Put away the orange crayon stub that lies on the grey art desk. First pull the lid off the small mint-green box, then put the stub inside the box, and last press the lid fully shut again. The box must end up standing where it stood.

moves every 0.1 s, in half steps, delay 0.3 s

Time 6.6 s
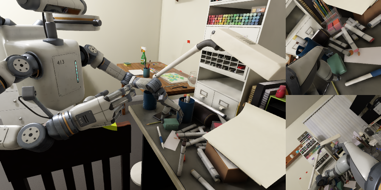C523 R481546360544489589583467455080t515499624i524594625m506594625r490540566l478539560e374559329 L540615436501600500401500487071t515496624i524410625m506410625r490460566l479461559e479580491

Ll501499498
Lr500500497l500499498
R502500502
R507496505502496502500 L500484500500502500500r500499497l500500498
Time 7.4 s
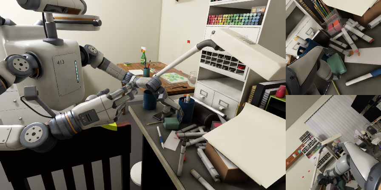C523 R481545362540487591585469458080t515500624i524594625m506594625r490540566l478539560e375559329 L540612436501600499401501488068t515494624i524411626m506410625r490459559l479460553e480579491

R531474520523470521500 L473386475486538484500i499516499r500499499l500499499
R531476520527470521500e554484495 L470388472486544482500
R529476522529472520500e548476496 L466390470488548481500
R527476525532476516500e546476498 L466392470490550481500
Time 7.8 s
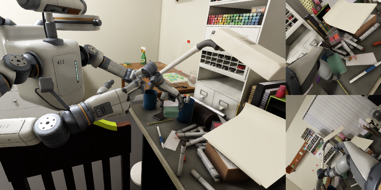C523 R487539366525481595595484472080t515500624i524594625m506594625r490540566l478539560e384558327 L536592433509599491401509507068t515494624i524411626m506410625r490459557l478459551e481575495

R525478525536480512500e545486502 L466398468491550481500
R528480527539482509500e545494506 L465398466494550483500
R526480529541482505500e550508512 L465396464496552484500
R526480533540484501500 L465396462496552486500
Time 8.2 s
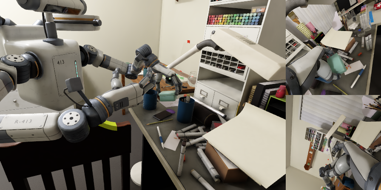C523 R492533371509462592600501490080t515500624i524594625m506594625r490540566l478539560e395553327 L529568425517596479412525541068t515494624i524411625m506410625r490458556l478458551e483568499

R527480535540488497500 L463396460498552486500
R522480531534492496500 L460398457500552488500
R518484528526494495500 L460398455501550492500
R512488519516496496500 L459400451501548496500
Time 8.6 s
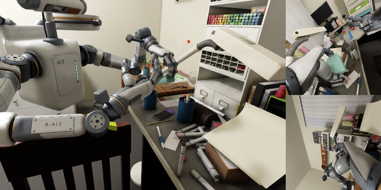C523 R498528378499436577600505505080t515500624i524594625m506594625r490540566l478539560e406555329 L521545417518594470437535570068t515494624i524411625m506410625r490458556l478458551e488559495

R507494511508498499500 L457402447501546496500
R502496504 L456408443502540498500
L456416439502532500500
R500500502 L462444440502522500500
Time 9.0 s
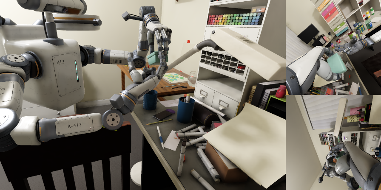C523 R501524382494424564600500510080t515500624i524594625m506594625r490540566l478539560e414562334 L512522406511593466470536588068t515494624i524411625m506410625r490458556l478458551e493545482

L469480446500512500500
L483504460498506502500
L493516477
L499514490
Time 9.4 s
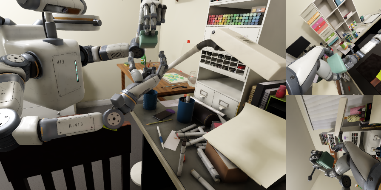C523 R501524383494423564600500509080t515500624i524594625m506594625r490540566l478539560e415562335 L502507393504594467490534594068t515494624i524411625m506410625r490458556l478458551e492528466

L500506498
hold
hold
Rt500502500i500497500m500498500 L505514495
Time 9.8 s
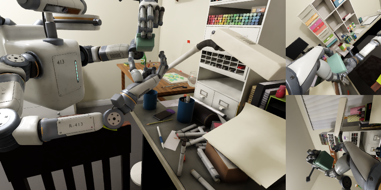C523 R501524383494424564600501509080t515500624i524594625m506594625r490540566l478539560e415562335 L501510388503594466492534594068t515494624i524411625m506410625r490458556l478458551e491529462

Rt500505500i500494500m500495500 L509528491
Ri500494500 L509532489t503469496r499499499
Rt500505500i500494500m500495500 L505526489
Rt500505500i500494500m500495500 L501516494
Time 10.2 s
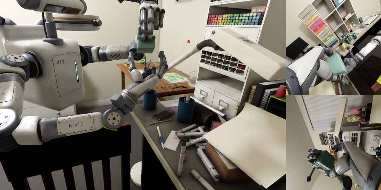C523 R501524383494424564600501509078t515500624i524593625m506593625r490540566l478539560e415562335 L501512388503594466492534594068t515494624i524411625m506410625r490458556l478458551e492530462

Rt500505500i500494500m500495500
Rt500504500i500494500m500495500
Rt500504500i500495500m500495500
Rt500504500i500495500m500495500
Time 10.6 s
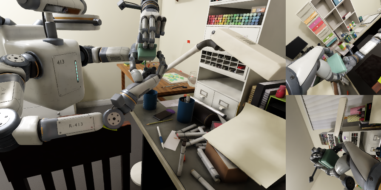C523 R501524383494424564600501509066t515506624i524586625m506588625r490540566l478539560e415562335 L502516386503594466492534594068t516494625i524411625m506411625r489457556l478458551e492534462

Rt500504500i500495500m500495500
Rt500504500i500495500m500495500
Rt500504500i500501500m500495500
Rt500499500m500495500
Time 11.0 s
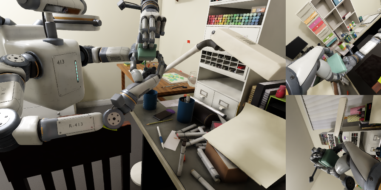C523 R501524383494424564600501509054t515511624i524579625m506581625r490540566l478539560e415562335 L502517386503594466492534594068t516494625i524411625m506411625r489457556l478458551e492534462

Rt500510499i500495499m500496498r500500499l500500499
Rt501521497i499489499m500491497r500500497l501500497
Rt502530494i499485498m500487496
Rr500500497l501501497
Rt502529493i499484497m499484496r500500497l501501497 Lt500469496
L500498500
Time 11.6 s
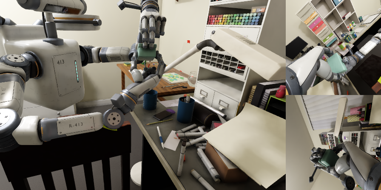C523 R501524383494424564600501509048t515514624i524577625m506577625r490540565l478539559e415562335 L502516386503594466492534594068t517494625i524411625m506411625r489457556l478458551e492534462

Rr500500497l500500498 L501484506
L499470510
Ri498484497r500501497l500500498 L500458514
L500450518
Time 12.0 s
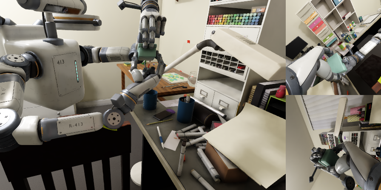C523 R501524383494423564600500509046t515516624i524577625m506577625r490540561l479540555e415562335 L502516386503594466492534594068t516494625i524411625m507411625r489457556l478458551e492534462

L500462518
Rr500501498l500501498 L505472524
L519502536500496498500
L532536548500490498500
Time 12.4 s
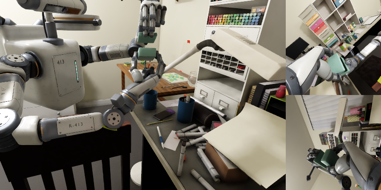C523 R501524383494424564600501509046t515515624i524577625m506577626r490541558l479540553e415562335 L502508389503594466491534594068t515494625i524411625m507411625r489457556l478458551e491528462

Rr499501499l500501500 L542568557500480500500
L546588559498470500500
L543596555496462502500
L543598553499456504500
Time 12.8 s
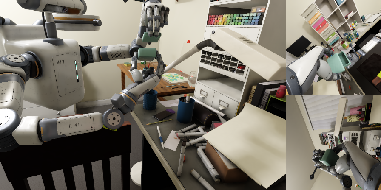C523 R501524383494424564600501509046t515515624i524577625m506577626r490542557l478541551e415562335 L507511398506594466487535593068t515494625i524411625m507411625r489457556l478458551e492530467

L541600549499454504500
L540602547499452506500
L540602545499450510500
L538600544500448514500
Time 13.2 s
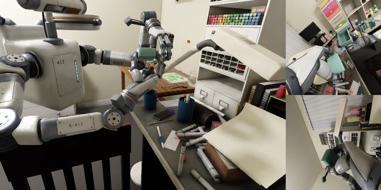C523 R501524383494424564600501509046t515515624i524577625m506577626r490542556l478542551e415562335 L517532410514593466459536584068t515494625i524411625m507411625r489457556l478458551e493548484

L535600540502448516500
L535602538504448516500
L535602536506448517500
L535604534509450519500
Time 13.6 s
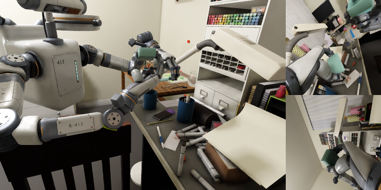C523 R501524383494424564600501509046t515515624i524577625m506577626r490542556l478542551e415562335 L526554421519594471428533561068t515494625i524411625m507411625r489457556l478458551e487562497

L534606532511450521500
L532608530513452521500
L530610526514456518500
L527612525514458518500
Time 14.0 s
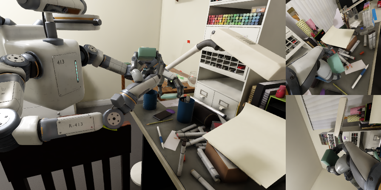C523 R501524383494424564600501509046t515515624i524577625m506577626r490542556l478542551e415562335 L534577429515597482407520530068t515494625i524411625m507411625r489457556l478458551e482570500

L523612521514464516500e494524472
L516606516512472513500e494520472
L509584509509482507500e491520481
L502564504
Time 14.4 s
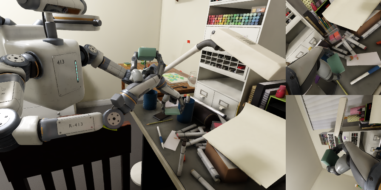C523 R501524383494424564600501509046t515515624i524577625m506577626r490542556l478542551e415562335 L540602436504600495400504498068t515494625i524411625m507411625r489457556l478458551e480576495

L502538500500498500500
L502520500
L500508500
Lm499514499
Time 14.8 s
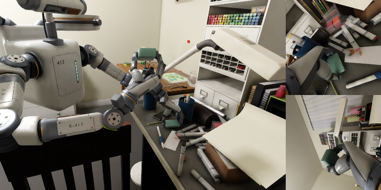C523 R501524383494424564600501509046t515515624i524577625m506577626r490542556l478542551e415562335 L542619438500600500401500487068t515494625i524411625m507411625r489457556l478458551e479581491

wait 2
L500502500t500484499i500508500m500507499
L500500500500500500500t500501500i501500500m501500500
Rt500529493 Lt500502500i500498500m500498500
L500498500t500504500i500496500m500496500
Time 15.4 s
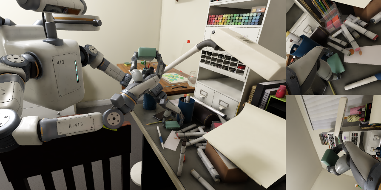C523 R501524383494424564600501509046t515515624i524577625m506577626r490542556l478542551e415562335 L542620437501600500401501487068t515494625i524411625m506411625r489457556l478458551e478582490

L500484500500500498500t500506500i499494500m500494500r500501502l500501501
L500470500497500494500t500505500i500496500m500494500r501503503l501503503
L498466502493500481500t500502500i500499500m500498500r500502506l500501504
L497468504488500469500m500501500r500501504l501501503
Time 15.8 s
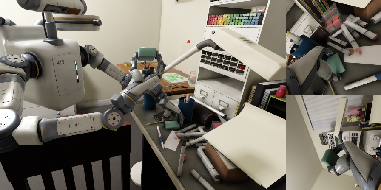C523 R501524383494424564600501509046t514515624i524576625m506577626r490542556l478542551e415562335 L542620437501600500401501487075t515498624i524408625m506408625r489457556l478458551e478582490

L496472502488500471500l501501506
Rt503529493 L496478501491500477500t500499500r500499504
L498488500
Lr500500502
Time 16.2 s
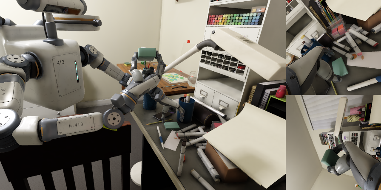C523 R501524383494424564600501509046t514515624i524576625m506577626r490542556l478542551e415562335 L542612438518598494402517486082t515502624i524406625m506405625r490460561l478460555e476582495

L500500500500500500500r500500502
hold
Lr500500501
Lt500501500i499498500m500506499
Lt500505500i496494500m499526492
Lt500509499i493491499m499542474
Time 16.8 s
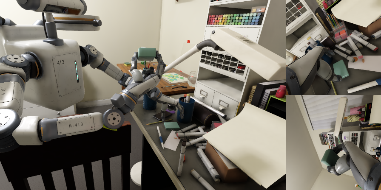C523 R501524383494424564600501509046t514515624i524576625m506577626r490542556l478542551e415562335 L542610437525596491404524486080t515501624i524406625m506405625r490459566l479461559e474583498

Lt500509499i493492499m500540458
Lt500507499i497495499m500525461
Li497498499m500509480
Lm501502493
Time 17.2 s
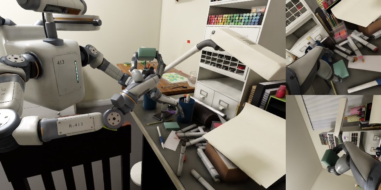C523 R501524383494424564600501509046t514515624i524576625m506577626r490542556l478542551e415562335 L542610437525596491404524486073t515507624i519398625m506441608r490459566l479461559e474583498

Lm500501495
L500498498t500495501i499509501
Rt504529493 L501492490498500498500t500483502i500517502
L501486478498502496500t500484501i500516501
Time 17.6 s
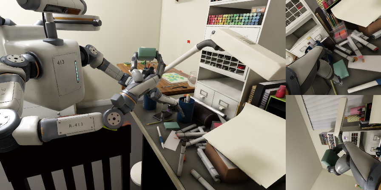C523 R501524383494424564600501509046t514515624i524576625m506577626r490542556l478542551e415562335 L542610437525596491404524486072t515512623i515395624m506456578r490459566l479461559e474583498

L501482462495504495500t500487500i500513500
L502480449491506495500t500490500i500511500
L502482439489508495500t500487500i500512500e510498466
L505484431489510495500t500487500i500512500e511498460
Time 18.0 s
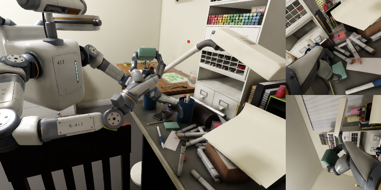C523 R501524383494424564600501509046t516515624i524576625m506576626r490542556l478542551e415562335 L542608434527596490404525487048t515497625i515411625m506457574r490459566l479461559e475583497

L504488425490512499500t500490500i500511500e512500452
L504492425490512503500t500491500i500505500e511498448
L504494425493512509500t500501500i500502500e515488444
L504496421496514515500t501491498i501512497m500499498r500500499l500499499
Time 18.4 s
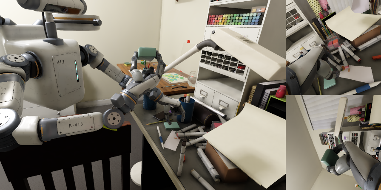C523 R501524383494424564600501509046t516515624i523576625m506576626r490542556l478542551e415562335 L543604419529594481404527491027t515483625i515426625m506457574r490459566l479461559e477583489

L506502423499514520500t500497499i500505499m500499500r500501500l500499500
L506506425501512522500t501485497i501513497m500500498r500500498l500500499
Rt501529493m500485496 L505510429503510522500t500498500i500500501m500500501r500500501l500500501
L505516431503510520500t499503501i499494501m500500501r500500501
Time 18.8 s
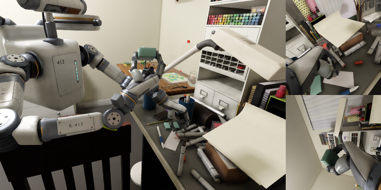C523 R501524383494424564600501509046t516515624i523576625m506576626r490542556l478542551e415562335 L544603402518595475402518500016t516476624i516435624m506457573r490459565l479461559e480581476

L505522443502506514500t499507502i499491502
L502528455501502508500
L500534468
L501536478
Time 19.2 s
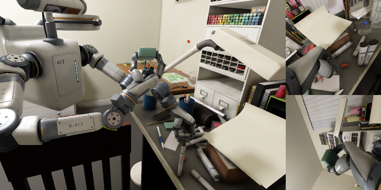C523 R501524383494423564600501509046t515515624i524576625m506576626r490542556l478542551e415562335 L545606387500597476400502508013t515473624i516434625m506457574r490460566l478461559e482573459

L501528490
L499516496
L500508498
hold
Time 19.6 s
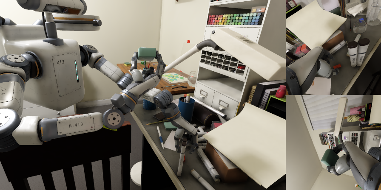C523 R501524383494424564600501509046t515515624i524576625m506577626r490542556l478542551e415562335 L545613380498597476400500508017t515476625i515431625m506456574r490460566l478461560e480570449

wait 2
L500502502
L501506504
L501508504
L501510504
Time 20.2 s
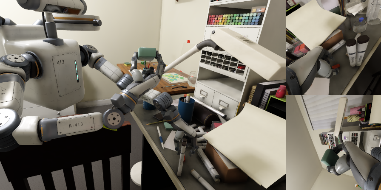C523 R501524383494424564600501509046t515515624i524576625m506577626r490542556l478542551e415562335 L545615380498597476400500508017t515476625i515431625m506456574r490460566l478461560e480570448

L501510504
L500510502
L500510502
L500512500
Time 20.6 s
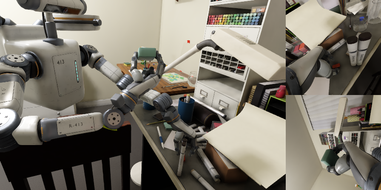C523 R501524383494424564600501509046t515515624i524576625m506577626r490542556l478542551e415562335 L545616380498597476400500508017t515476625i515431625m506456574r490460566l478461560e479571449

L500512500
L500510498
L500508500
L500508500
